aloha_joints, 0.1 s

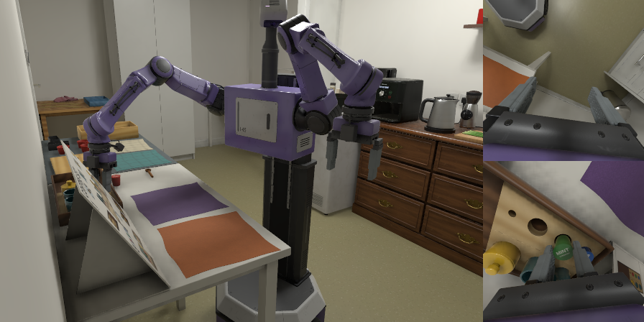R joints 125 20 21 75 -16 -57 2, 628 -256 63, 13 7 -99, -46 89 1, 35. L joints 157 -14 -55 114 51 -78 -42, 349 477 234, 0 0 -100, 0 100 0, 94. Torso joints 659. Base. Camera 1108 788 503, -72 -63 -31, -66 75 1
[2.747, -0.246, -0.955, 1.993, 0.893, -1.368, -0.727, 1.00, 2.176, 0.352, 0.362, 1.311, -0.287, -0.998, 0.044, 0.37, 0.659, 0.000, 0.000, 0.000]

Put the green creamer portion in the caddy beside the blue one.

[2.748, -0.247, -0.955, 1.993, 0.893, -1.367, -0.727, 1.00, 2.163, 0.351, 0.359, 1.310, -0.293, -0.981, 0.038, 0.35, 0.659, 0.000, 0.000, 0.000]
